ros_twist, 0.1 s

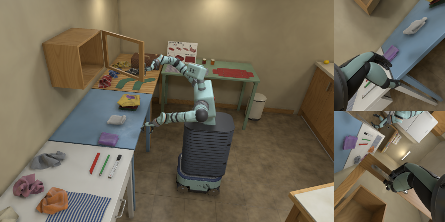R 595 -15 456, 95 27 -17, -28 96 0, 0, tips 12 42 101, 18 43 104, 4 33 99. L 496 396 122, 21 -1 -98, -98 5 -21, 42, tips 13 -12 105, 18 -67 105, 4 -67 105. Base. Camera 268 1818 1227, 5 -84 -54, -99 -9 5

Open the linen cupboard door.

right_twist: {linear: {x: -0.046, y: -0.114, z: 0.002}, angular: {x: -0.08, y: -0.02, z: 0.21}}
right_gripper: {position: 0.000}
right_thumb: {thumb_x: 0.000, thumb_y: 0.000, thumb_z: 0.000}
right_index: {index_x: 0.000, index_y: 0.000, index_z: 0.000}
right_middle: {middle_x: 0.000, middle_y: 0.000, middle_z: 0.000}
left_twist: {linear: {x: 0.000, y: 0.000, z: 0.000}, angular: {x: 0.00, y: 0.00, z: 0.00}}
left_gripper: {position: 0.042}
left_thumb: {thumb_x: 0.000, thumb_y: 0.000, thumb_z: 0.000}
left_index: {index_x: 0.000, index_y: 0.000, index_z: 0.000}
left_middle: {middle_x: 0.000, middle_y: 0.000, middle_z: 0.000}
cmd_vel: {linear: {x: 0.000, y: 0.000}, angular: {z: 0.00}}
